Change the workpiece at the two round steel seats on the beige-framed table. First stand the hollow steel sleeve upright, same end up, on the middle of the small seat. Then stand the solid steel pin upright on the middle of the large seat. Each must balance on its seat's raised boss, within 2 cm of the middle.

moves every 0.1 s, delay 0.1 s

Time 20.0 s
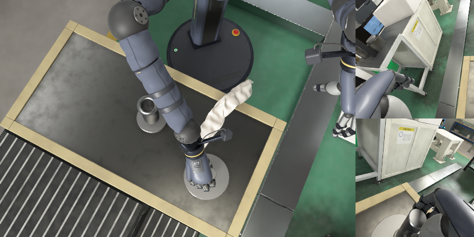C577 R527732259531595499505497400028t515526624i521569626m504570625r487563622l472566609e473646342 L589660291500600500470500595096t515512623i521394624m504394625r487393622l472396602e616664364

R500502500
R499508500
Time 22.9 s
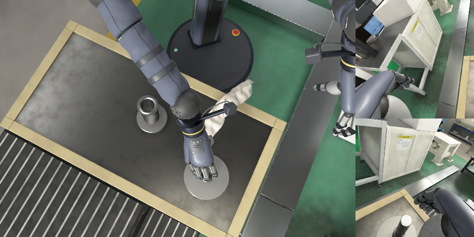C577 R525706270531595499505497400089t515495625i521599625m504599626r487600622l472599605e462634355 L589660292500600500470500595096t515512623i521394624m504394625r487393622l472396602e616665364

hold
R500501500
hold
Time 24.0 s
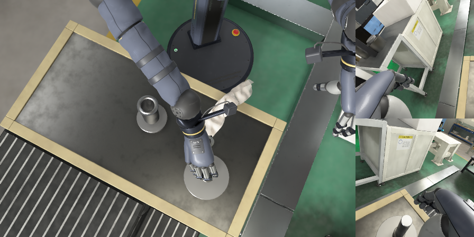C577 R526706270531595499505497400089t515495625i521599625m504599626r487600622l472599605e462634354 L589660292500600500470500595096t515512623i521394624m504394625r487393622l472396602e616665364

hold
hold
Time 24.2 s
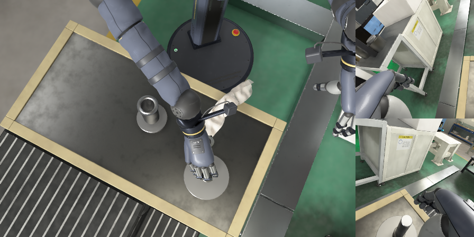C577 R526706270531595499505497400089t515495625i521599625m504599626r487600622l472599605e462634354 L589660292500600500470500595096t515512623i521394624m504394625r487393622l472396602e616665364

done
